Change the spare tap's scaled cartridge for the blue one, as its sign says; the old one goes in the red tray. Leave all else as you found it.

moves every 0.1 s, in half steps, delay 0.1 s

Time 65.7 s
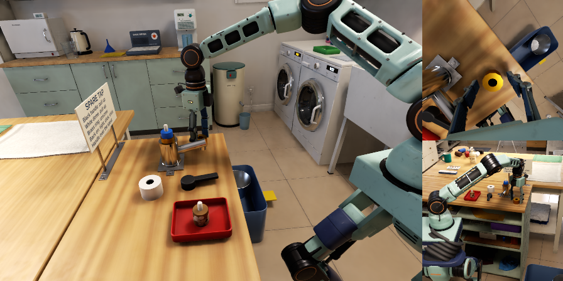C530 R485600426500600500540500592078e567504411

R500498500500500500460
R500500500500500500460
R500500500500500500460
R500500500500500500460
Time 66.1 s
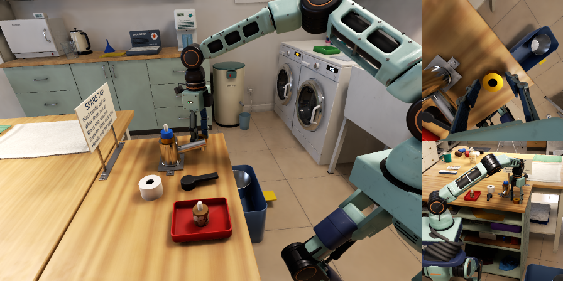C530 R485600426500600500540500592064e567504410

R500500500500500500460
R500500500500500500490
R500500500500500500490
R500500500500500500490
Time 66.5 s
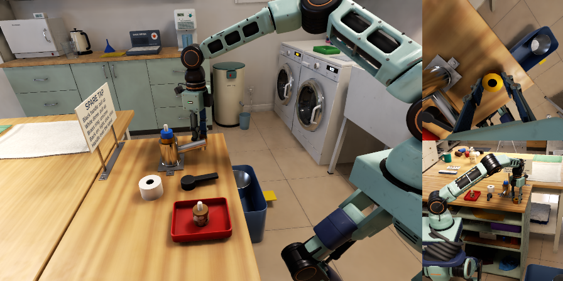C530 R485600426500600500540500592049e567504410

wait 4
R500470500
R500440500500498500500
R500414500500496500500
R501404503500496500500
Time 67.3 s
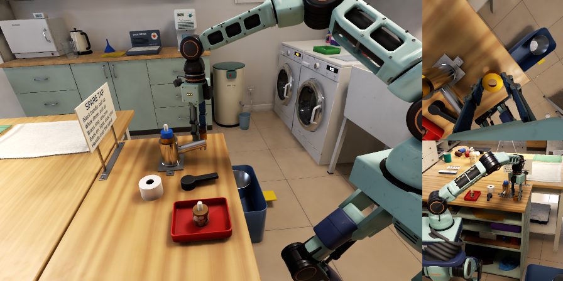C530 R485589426500600500539500592049e568499408

R496396500500496500500
R491400492500496500500
R475416472498492499500e482490479
R459432452500488500500e466500476
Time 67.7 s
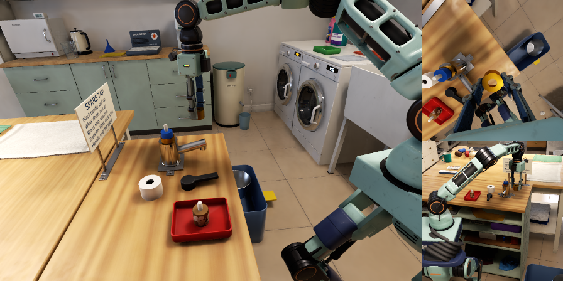C530 R484570425500600500536500593049e569494405

R444460436501486498500
R438484427501486498500
R436498426500486500500
R439502428499486502500
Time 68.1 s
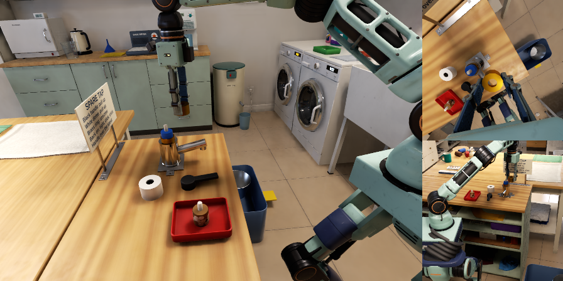C530 R471562411501600500526500596049e559496398

R451510443501488503500
R467518462502492501500
R485526483
R494528494
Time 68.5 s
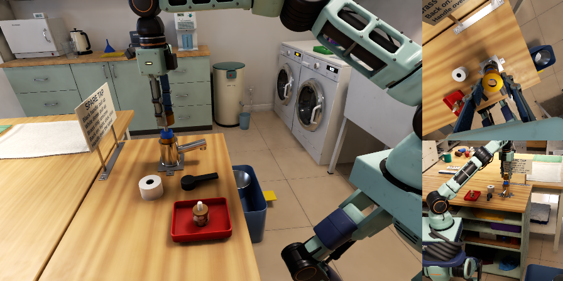C530 R462565400500600500519500598049e549500392

R500518500
hold
R500500500
hold
hold
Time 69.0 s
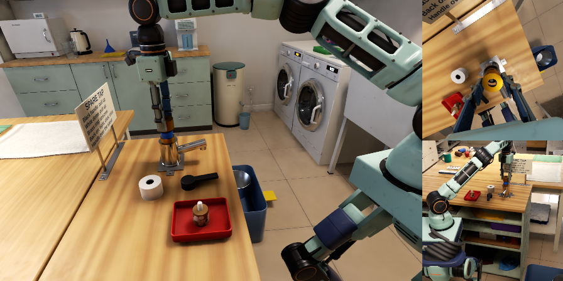C530 R462568400500600500519500598049e549501393

R499510497
R500520496
R502526497
R501526498
R500526500
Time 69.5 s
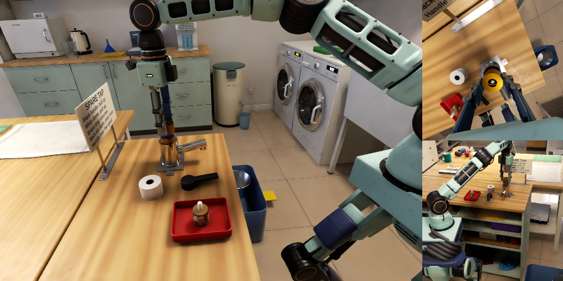C530 R462572399500600500519500598049e549502393

R500524500
R500514500
hold
hold
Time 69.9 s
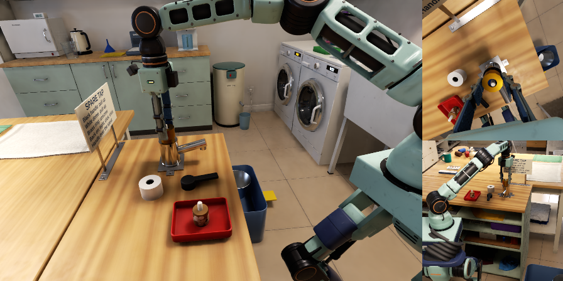C530 R462575399500600501519500598049e549502394

R502512501498522499500
R501512503498548499500
R502512501498574499500e500500500
R501510498498594499500
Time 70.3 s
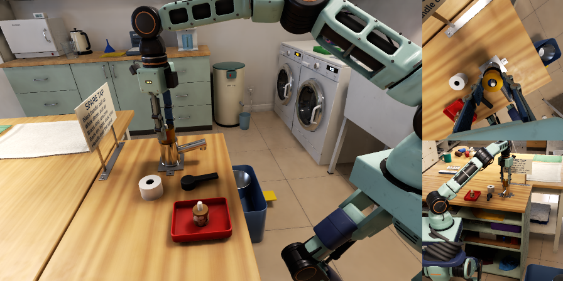C530 R462575399499600501535500594048e549502393

R501508498499604497500
R501508498499604497500
R501508498499604497500
R501508498499606497500
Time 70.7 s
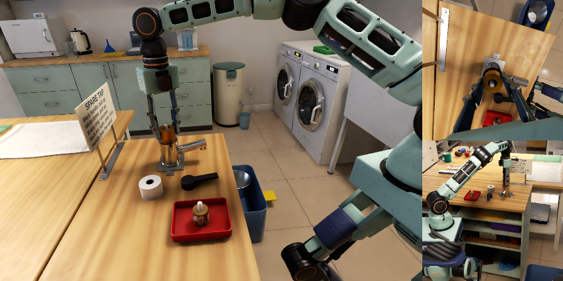C530 R462575399499600500589501546048e549499391

R501506498499608497500
R499506497499606497500
R499506497500606496500e490498486
R499506497500606496500
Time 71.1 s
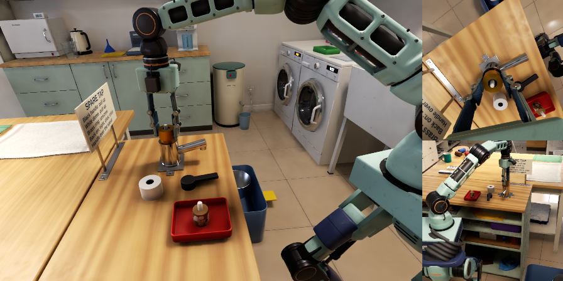C530 R462575399498600500595502469048e549496387

R501506498498606496500
R501506498498606496500
R499506497498608496500
R499506497498606496500
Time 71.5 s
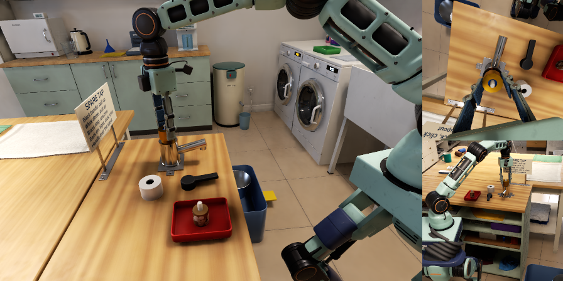C530 R462575399498600501546501411048e548494383

R499506497498604496500
R499506497498606496500
R499504497498606499500e493502488
R499504497498606499500
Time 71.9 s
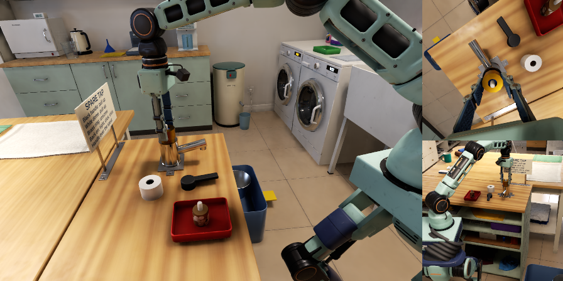C530 R462575399500600500460500408048e546494378

R499504497499606497500
R499504497501604498500
R499504497501606498500
R499504497501606498500
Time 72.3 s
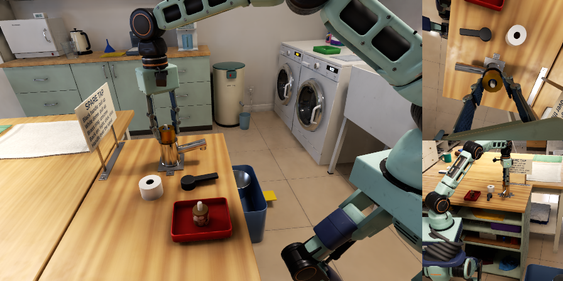C530 R462575399499600500411499454048e545493375

R499504497501606498500
R499502497501606498500
R499502497502606497500
R499502497500606496500e490506486
